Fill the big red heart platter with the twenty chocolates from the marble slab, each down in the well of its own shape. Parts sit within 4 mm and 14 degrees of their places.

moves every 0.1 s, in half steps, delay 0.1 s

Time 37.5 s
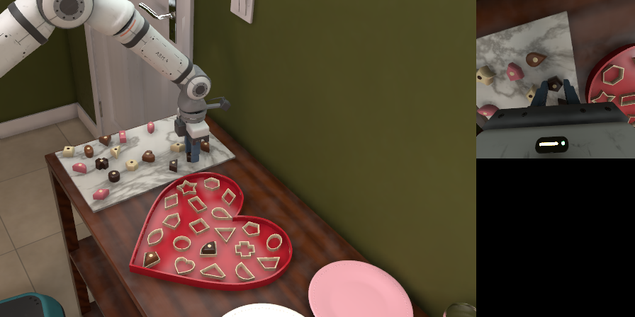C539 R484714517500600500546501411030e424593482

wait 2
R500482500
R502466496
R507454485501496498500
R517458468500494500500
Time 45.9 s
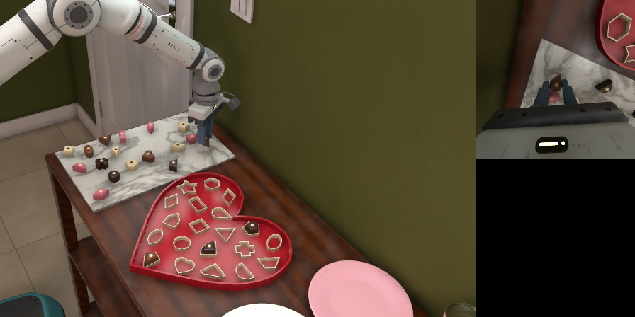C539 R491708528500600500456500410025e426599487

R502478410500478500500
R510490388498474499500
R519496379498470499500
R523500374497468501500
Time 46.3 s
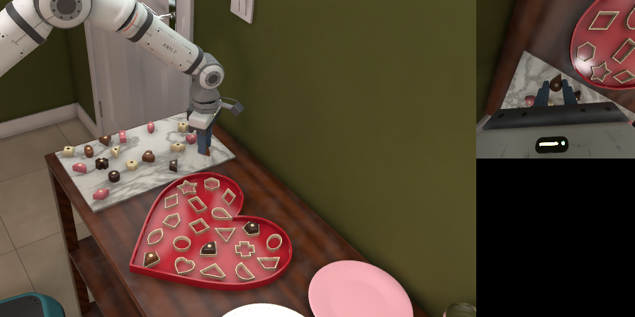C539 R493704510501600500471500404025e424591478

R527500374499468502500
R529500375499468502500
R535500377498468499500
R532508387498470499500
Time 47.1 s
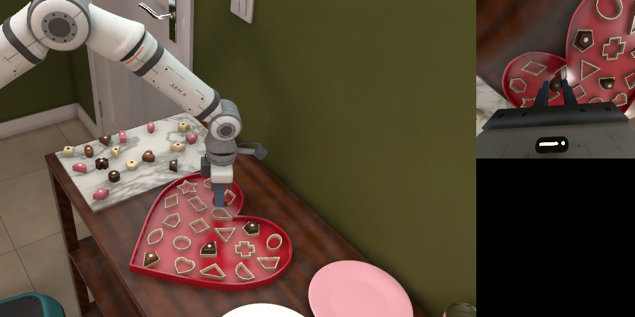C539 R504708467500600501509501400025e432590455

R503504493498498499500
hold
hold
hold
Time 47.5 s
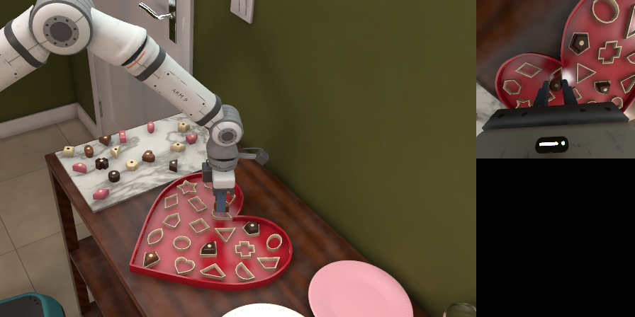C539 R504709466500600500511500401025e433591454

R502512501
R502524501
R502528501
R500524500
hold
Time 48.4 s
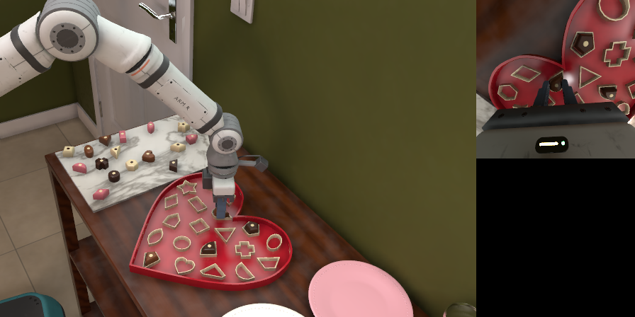C539 R505714466500600500511500401025e435594454

hold
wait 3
R499482502500500500509
R497464501
R486454507
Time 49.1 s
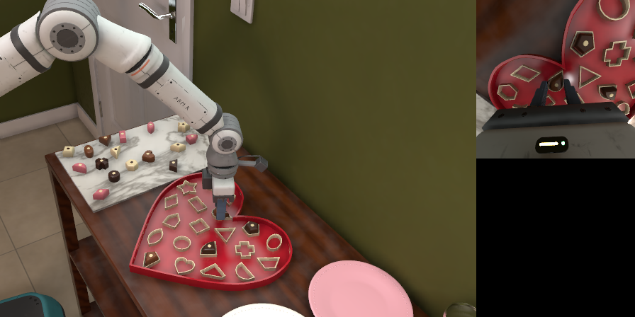C539 R505713466500600500511500401034e434594454

R465458513
R435468527
R406478536
R384490546
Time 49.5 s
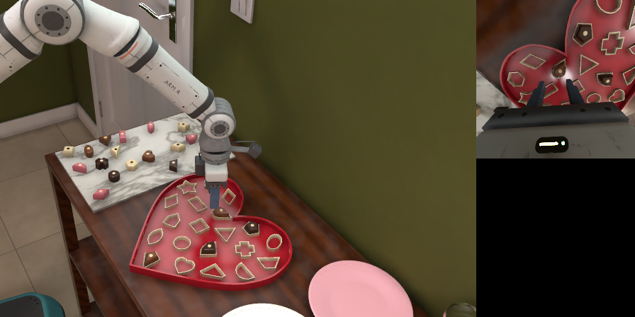C539 R498705468500600500511500401042e428586455

R374496550
R368500552
R366500552
R366500552
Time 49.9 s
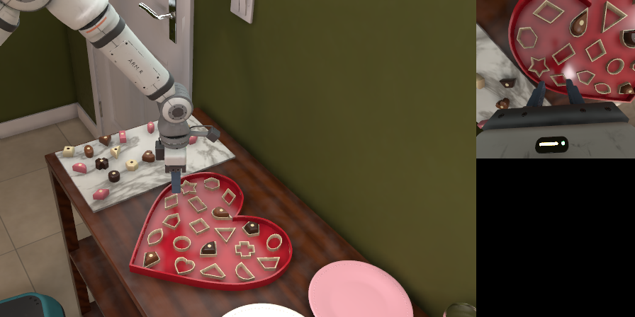C539 R477704476501600500511499401042e415574460

R368502552
R377510547
R392520543
R421524532501502503500
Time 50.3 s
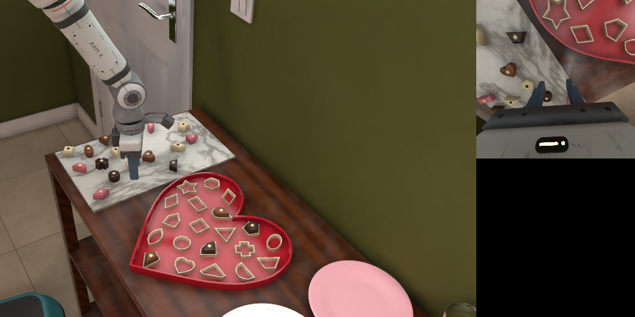C539 R448705488501600499511499401042e403567466

R451522521
R476514509
R492504503502500501500
hold
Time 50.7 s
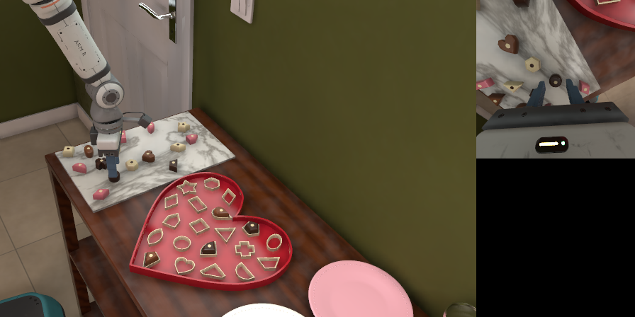C539 R436709492500600499510499400042e400567471

hold
hold
hold
R500500500
R500508500
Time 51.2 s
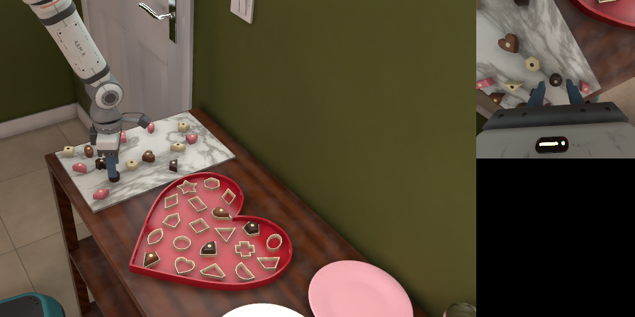C539 R436709492500600500510500400042e400567470

R500518500
R500526500
R500526500
R498520499
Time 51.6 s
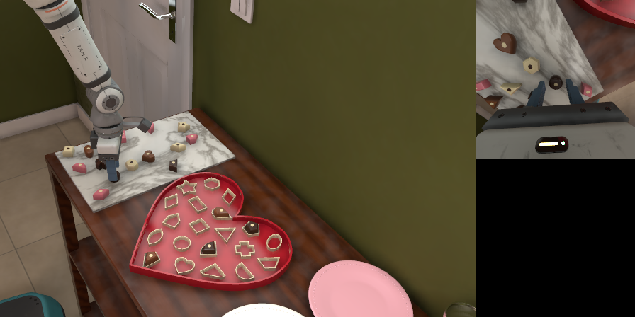C539 R436712492500600500510500400042e402568472

hold
hold
hold
R500500500500500500485
hold
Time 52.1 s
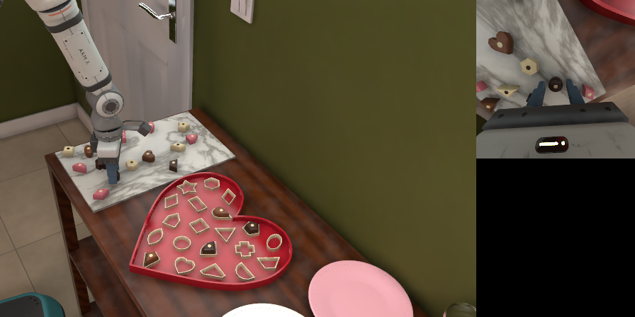C539 R436714492500600500510500400042e404570473

hold
hold
hold
hold
R500482500
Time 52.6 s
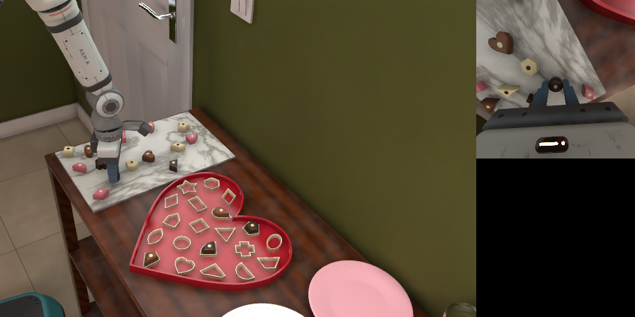C539 R436714492500600500510500400029e404570473

R501464498
R510454487
R523458473
R547468451
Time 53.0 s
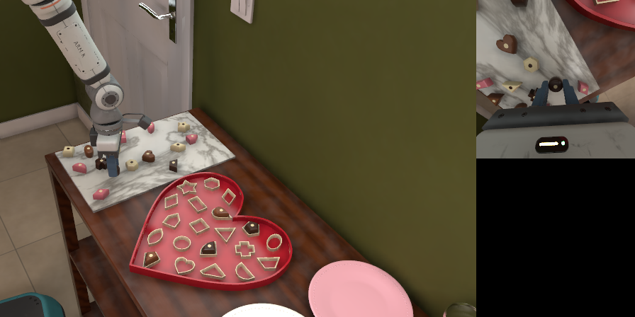C539 R437708491500600500510500400029e400567470

R566478429
R583488411
R591496403
R594500400
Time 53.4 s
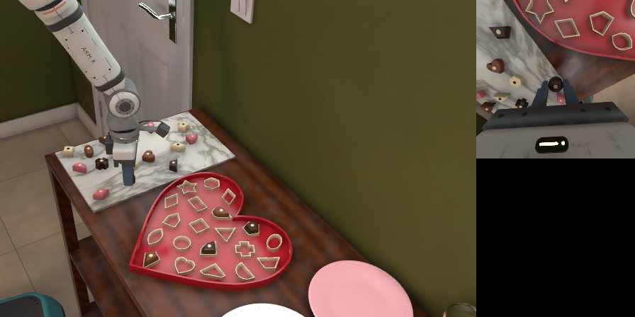C539 R451704476500600501510501400029e403566461

R595502399
R595500399
R593502400
R586512405
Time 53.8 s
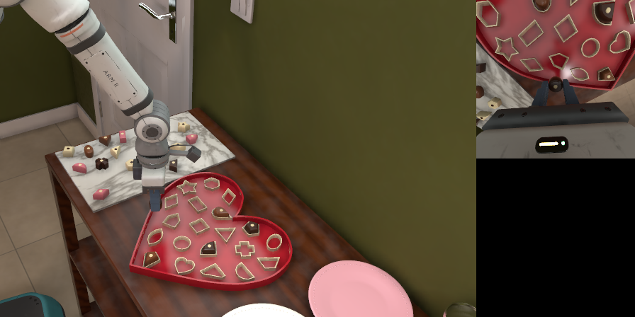C539 R467704459500600501510501400029e412570450

R576522416
R556526440
R536522464
R516512483
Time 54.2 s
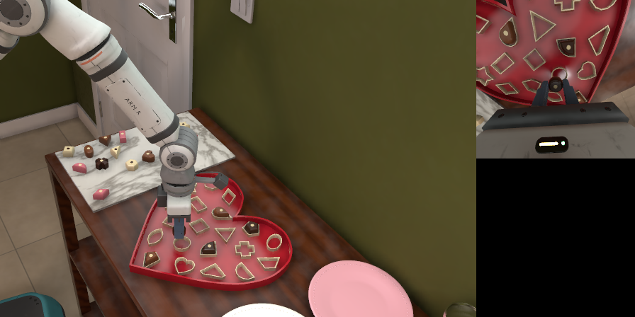C539 R483708442500600501510501400029e422578441

hold
R501500498498500499500
hold
hold
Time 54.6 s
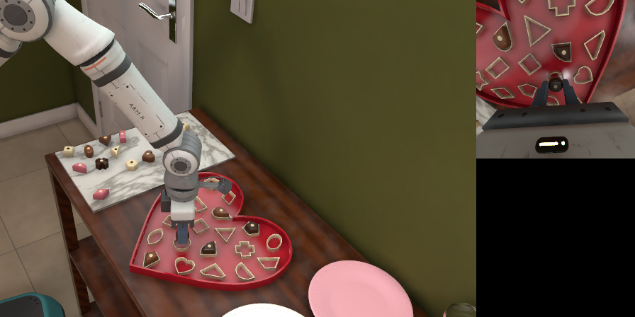C539 R484709440500600500510500400029e424579440

hold
R497512501
R497524501
R499528502
R500522500
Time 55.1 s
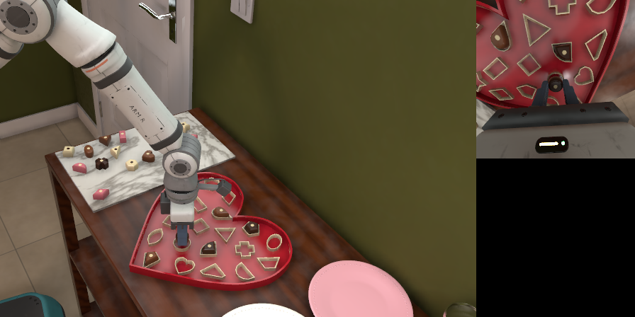C539 R484711440500600500510500400029e425581441

R500512500
hold
hold
hold
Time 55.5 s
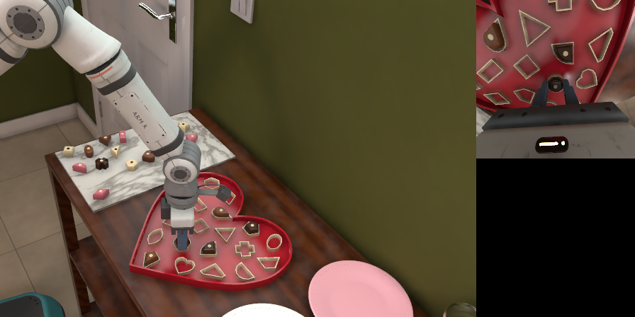C539 R484714441500600500510500400029e426582441

R500500500500500500508
hold
hold
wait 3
R500482500
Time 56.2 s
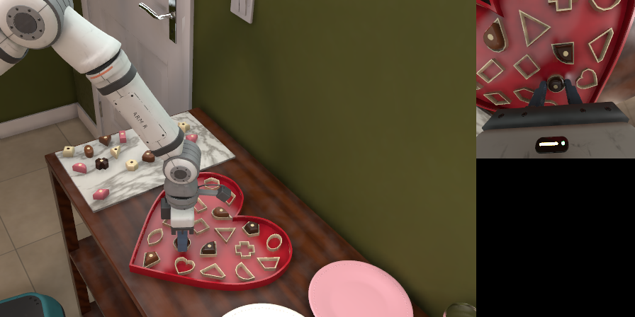C539 R484714441500600500510500400037e426582441

R499464502
R496454514500510500500
R492458532500522500500
R489468563500542500500
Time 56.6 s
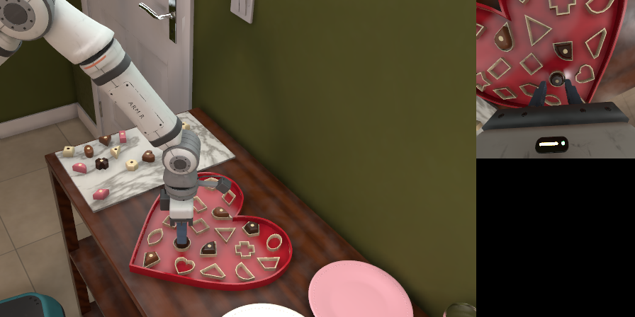C539 R484708442500600500506500400037e423579441

R485478590500562500500
R479490612502578501500
R478496624502586501500
R476500628503590499500
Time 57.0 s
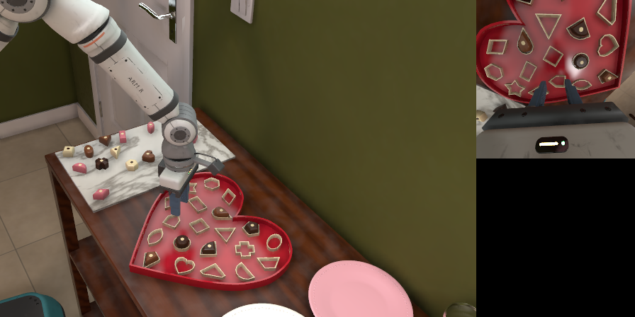C539 R480704461500600500462500407037e419576450

R475500630501590498500
R474500627502590501500
R477502626502588501500
R479510618503582499500
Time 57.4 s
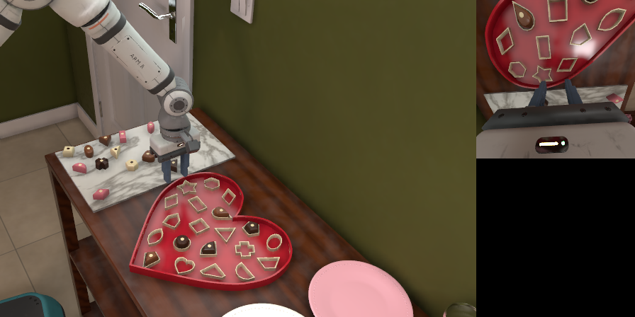C539 R476704483500600499420500440037e417576463

R481518604503574499500
R485522575502554501500
R491520549502536501500
R496512522
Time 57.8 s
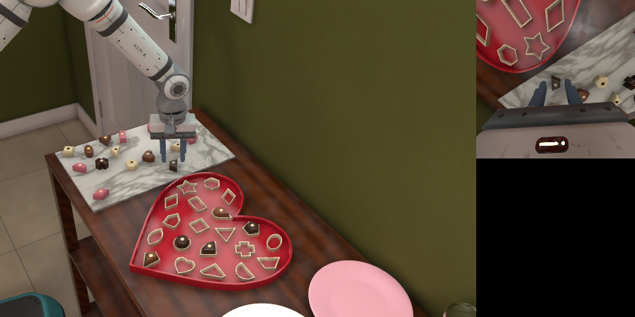C539 R472708505500600499401500489037e416580474

hold
hold
R500498500500500500500
hold
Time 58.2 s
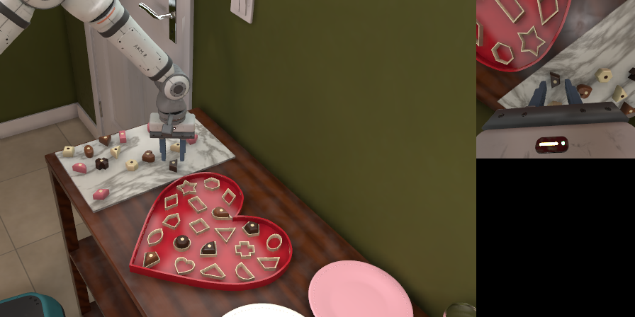C539 R472709506500600500400500493037e417581476

hold
hold
R500512500500500500496
R500524500
R500530500
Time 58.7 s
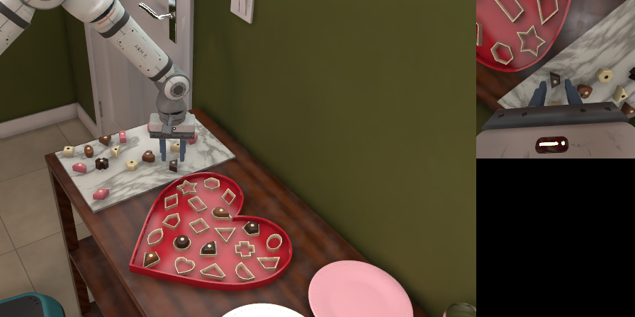C539 R472710507500600500400500493033e417582476

R500524500
hold
R500504500
hold
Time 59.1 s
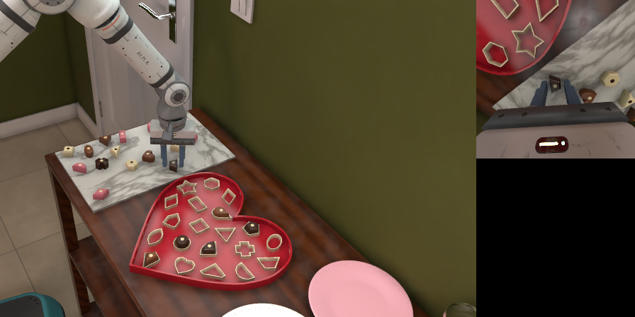C539 R472714507500600500400500493033e419584477

hold
R500500500500500500485
hold
hold
hold
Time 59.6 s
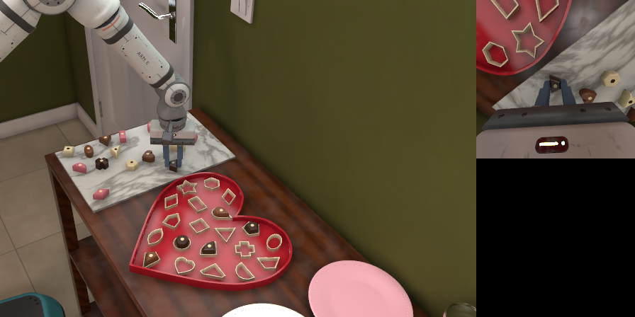C539 R472714507500600500400500493021e419584478

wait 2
R500482500
R502464496
R509454486501494498500
R520458472500484500500
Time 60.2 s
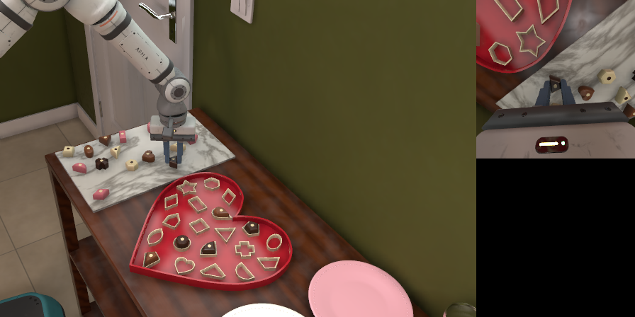C539 R472710506500600500400500493020e418583477

R542468447500468500500
R561478425500454500500
R575490405500444500500
R582496395497440501500
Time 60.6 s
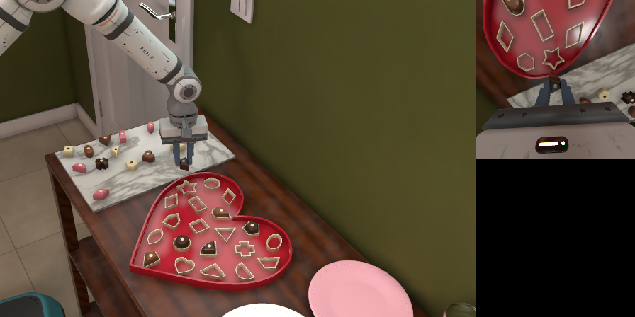C539 R481704495500600501405500469020e418580470

R585500392498436499500
R586500390498434499500
R583500391498434499500
R585500392498436499500
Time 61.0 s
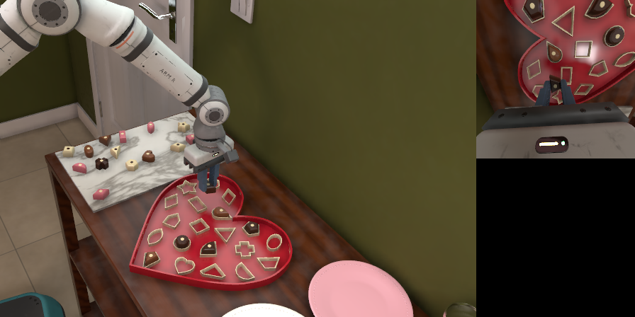C539 R498704473500600500427500431020e427585459

R585498392500436500500
R585498392500436500500
R585500392498434499500
R583504393498436499500
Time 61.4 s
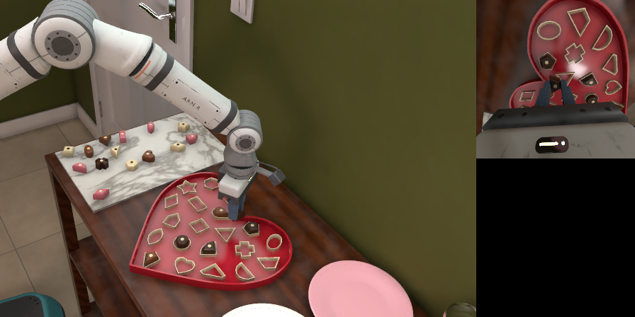C539 R516704452499600501464501407020e436594448

R577512401498440499500
R567522412498448499500
R549524437499462497500
R532522460499476497500
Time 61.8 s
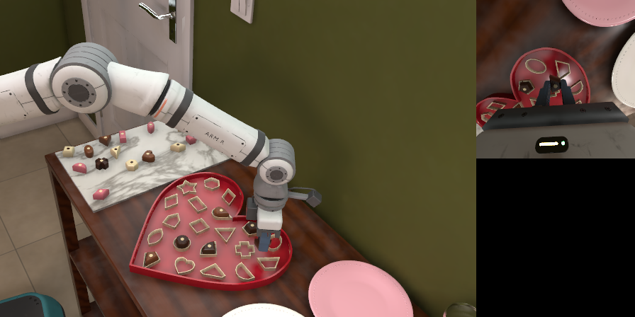C539 R530707433499600500503500400020e444610437

R516512481501488498500
R504504495500496500500
hold
R499498502498500499500
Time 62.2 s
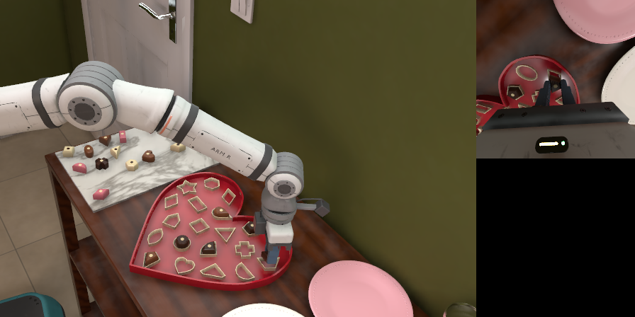C539 R533709429500600501511501401020e447616434

hold
hold
hold
R500510500
R500522500
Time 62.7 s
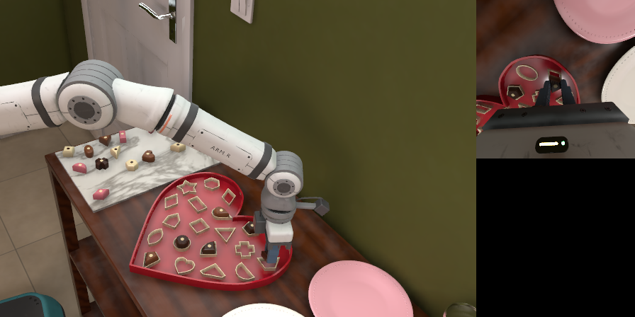C539 R533709429500600500511500401020e447616435

R500528500
R500524500
R500514500
hold
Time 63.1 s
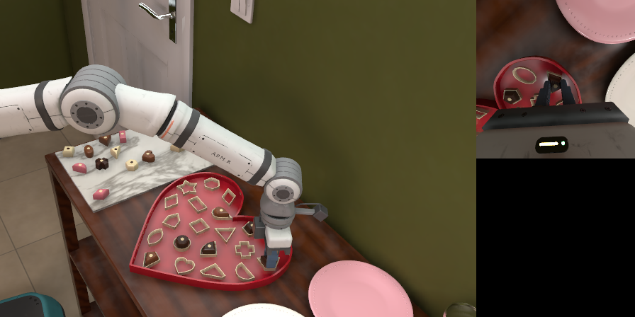C539 R533714429500600500511500401020e447619435

hold
R500500500500500500508
hold
hold
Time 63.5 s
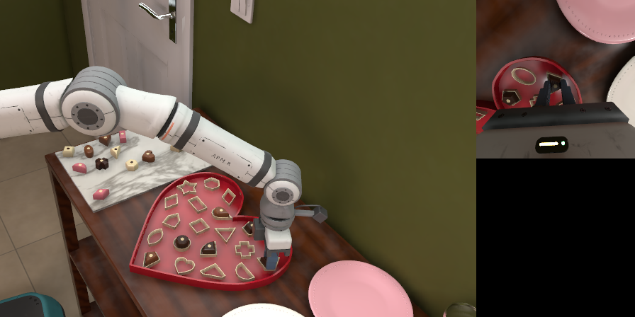C539 R533714429500600500511500401025e448619435

hold
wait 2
R500482500500500500504
R499464502
R491452514500502500500
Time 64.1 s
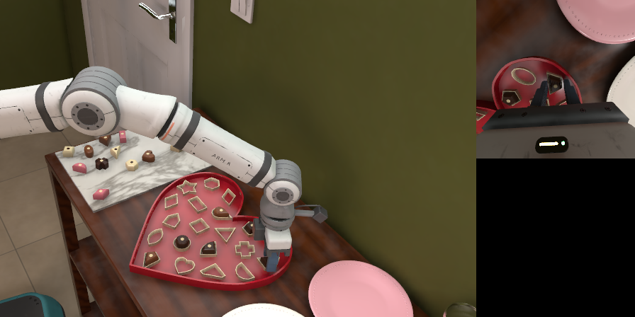C539 R533714429500600500511500401032e447619435

R479458530500504500500
R464468558500506500500
R449478582500510500500
R436488605502514501500
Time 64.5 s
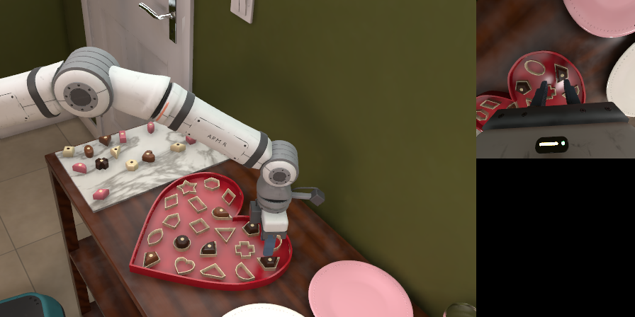C539 R530705435500600500508500400032e444610438

R429496615502514501500
R428500619502514501500
R426500618500516500500
R425498620500516500500
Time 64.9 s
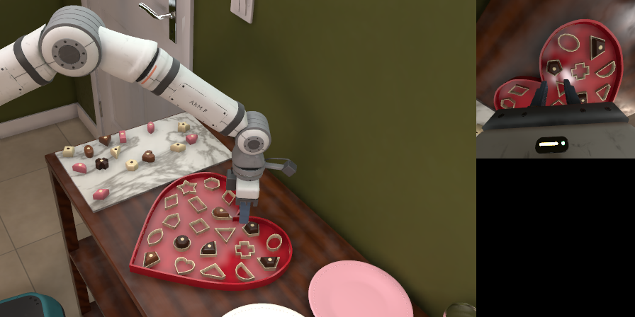C539 R516704457500600500499500400032e437597449

R427498620502514501500
R428500619502514501500
R428500619502516501500
R425500620501516503500
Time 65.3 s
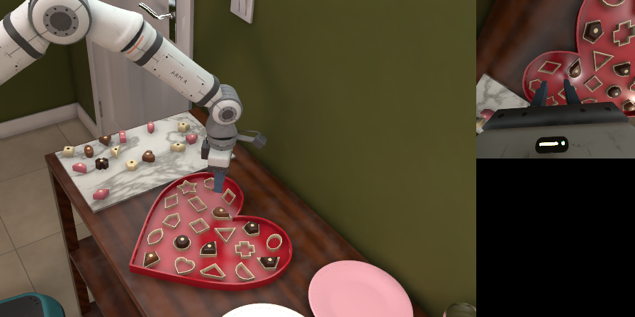C539 R502704481501600500488500401032e429589461

R427498620502514501500
R426500618500514500500
R428500617500514500500
R432508609502514501500
